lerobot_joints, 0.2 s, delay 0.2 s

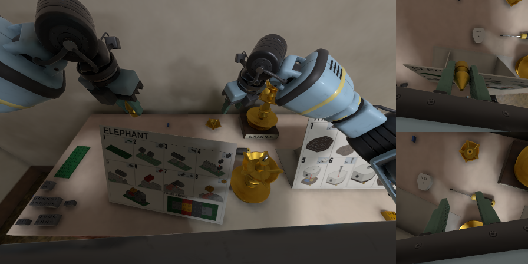R joints 92 33 -60 101 -114 95 35, 555 -141 264, 33 15 -93, 40 -91 0, 46. L joints 106 39 -66 112 -97 102 52, 484 157 330, 26 -9 -96, -30 -95 0, 25. Torso joints 463. Base. Head -3 49. Camera 156 -4 598, 66 -3 -75, -5 -100 0
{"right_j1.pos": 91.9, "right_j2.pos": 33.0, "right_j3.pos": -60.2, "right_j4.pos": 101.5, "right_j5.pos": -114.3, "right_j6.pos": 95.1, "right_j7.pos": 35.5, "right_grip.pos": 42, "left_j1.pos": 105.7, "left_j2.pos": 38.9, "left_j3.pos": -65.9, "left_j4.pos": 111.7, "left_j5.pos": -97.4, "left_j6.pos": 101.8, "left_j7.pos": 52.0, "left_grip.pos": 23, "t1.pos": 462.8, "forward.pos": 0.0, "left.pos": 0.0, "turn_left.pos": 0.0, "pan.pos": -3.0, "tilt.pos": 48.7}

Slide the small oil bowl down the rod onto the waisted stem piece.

{"right_j1.pos": 92.0, "right_j2.pos": 32.8, "right_j3.pos": -60.3, "right_j4.pos": 101.3, "right_j5.pos": -114.4, "right_j6.pos": 95.1, "right_j7.pos": 35.6, "right_grip.pos": 42, "left_j1.pos": 105.6, "left_j2.pos": 39.2, "left_j3.pos": -65.8, "left_j4.pos": 111.7, "left_j5.pos": -97.4, "left_j6.pos": 101.7, "left_j7.pos": 51.8, "left_grip.pos": 0, "t1.pos": 462.9, "forward.pos": 9.8, "left.pos": -59.6, "turn_left.pos": 0.9, "pan.pos": -3.1, "tilt.pos": 48.6}
